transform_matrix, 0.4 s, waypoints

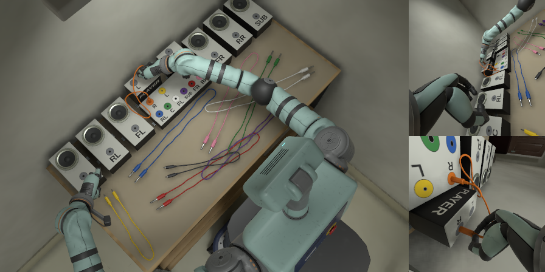R 800 -91 133, 81 -11 -57, 13 99 1, 0, tips 14 33 90, 15 47 92, 5 38 53. L 557 311 230, 17 -20 -97, -63 74 -26, 12, tips 14 -22 90, 14 -57 91, 6 -37 62. Base. Camera 134 289 1421, 23 -25 -94, -73 -68 0
right matrix: -0.568 0.134 0.812 0.800 0.083 0.991 -0.106 -0.091 -0.819 0.007 -0.574 0.133; gripper: 0.000; thumb: 0.014 0.033 0.090; index: 0.015 0.047 0.092; middle: 0.005 0.038 0.053
left matrix: -0.763 -0.625 0.165 0.557 -0.647 0.737 -0.198 0.311 0.002 -0.258 -0.966 0.230; gripper: 0.012; thumb: 0.014 -0.022 0.090; index: 0.014 -0.057 0.091; middle: 0.006 -0.037 0.062
base: 0.000 0.000 0.000

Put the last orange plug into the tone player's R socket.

right matrix: -0.570 0.135 0.810 0.801 0.076 0.991 -0.112 -0.092 -0.818 -0.002 -0.575 0.126; thumb: 0.017 0.047 0.080; index: 0.019 0.033 0.081; middle: 0.005 0.037 0.055
left matrix: -0.763 -0.626 0.164 0.559 -0.647 0.737 -0.197 0.311 0.003 -0.256 -0.967 0.229; gripper: 0.013; index: 0.014 -0.058 0.091
